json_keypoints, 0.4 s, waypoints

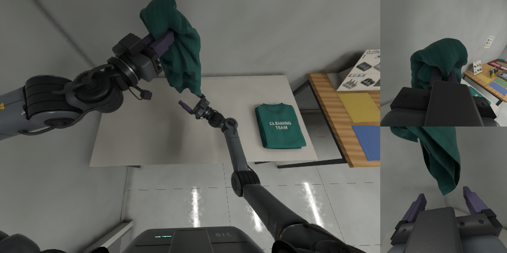R 608 6 352, 53 76 37, 82 -57 0, 94. L 545 51 701, 79 -62 3, -62 -79 0, 14. Base. Camera 216 -2 914, 36 -1 -93, -3 -100 0
{"right": {"points": [545.3, -85.2, 307.1, 561.6, 38.8, 351.9, 655.4, -26.0, 352.2]}, "left": {"points": [450.1, 124.6, 697.0, 534.1, 37.2, 700.7, 555.1, 64.1, 700.7]}, "base": [0.0, 0.0, 0.000]}

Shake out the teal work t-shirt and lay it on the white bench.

{"right": {"points": [572.9, -53.7, 325.4, 589.5, 70.4, 369.8, 683.1, 5.4, 370.2]}, "left": {"points": [450.4, 124.8, 697.2, 535.9, 39.5, 701.2, 553.4, 61.8, 701.1]}}
